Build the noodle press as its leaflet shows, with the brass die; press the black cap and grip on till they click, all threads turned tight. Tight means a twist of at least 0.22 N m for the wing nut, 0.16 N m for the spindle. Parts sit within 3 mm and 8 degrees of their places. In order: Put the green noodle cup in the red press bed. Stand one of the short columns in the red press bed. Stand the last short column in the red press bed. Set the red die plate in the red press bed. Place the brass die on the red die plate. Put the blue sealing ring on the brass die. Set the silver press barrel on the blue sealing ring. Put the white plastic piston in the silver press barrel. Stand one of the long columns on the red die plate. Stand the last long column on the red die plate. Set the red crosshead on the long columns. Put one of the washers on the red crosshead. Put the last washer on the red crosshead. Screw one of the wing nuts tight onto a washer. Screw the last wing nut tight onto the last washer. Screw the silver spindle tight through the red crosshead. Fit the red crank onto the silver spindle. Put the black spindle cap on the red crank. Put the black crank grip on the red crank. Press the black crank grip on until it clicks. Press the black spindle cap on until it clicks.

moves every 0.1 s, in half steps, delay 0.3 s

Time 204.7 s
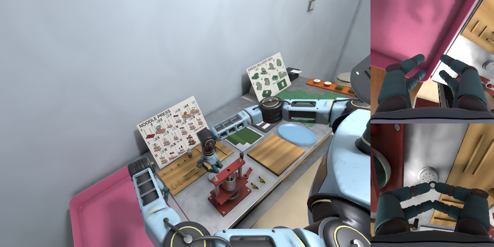C537 R501693396500600500424500565006t518490610i519511610m481507608r481494608e575621411 L444667342500600500549500587028t518522631i519478631m481477631r481523631e486600278

R506476500
R510450498500498500500
R524412490500492500500
R543384484500484500500
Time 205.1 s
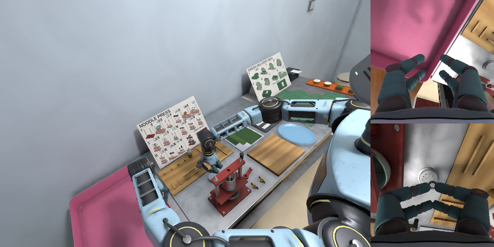C537 R501693396500600500424500565006t518490610i519511610m481507608r481494608e575621411 L445666342500600500549500587028t518522631i519478631m481477631r481523631e486600278

R564366476500478500500
R575364473500474500500
R581382471499472498500
R575408471499474498500
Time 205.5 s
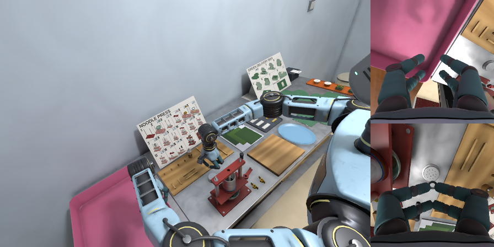C537 R505678394499600500420499560006t518490610i519511610m481507608r481494608e579612418 L444667342500600500549500587028t518522631i519478631m481477631r481523631e486600278

R562436477498478496500
R552456480501482497500
R558458478501480497500
R569454474499476498500
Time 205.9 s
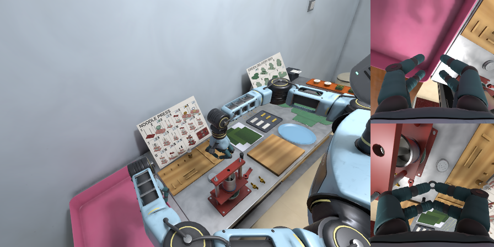C537 R517660389498600500412499548006t518490610i519511610m481507608r481494608e587604424 L445666342500600500549500587028t518522631i519478631m481477631r481523631e486600278

R567456474499476498500
R558468478499480498500
R547490483499484498500
R538508487499486498500
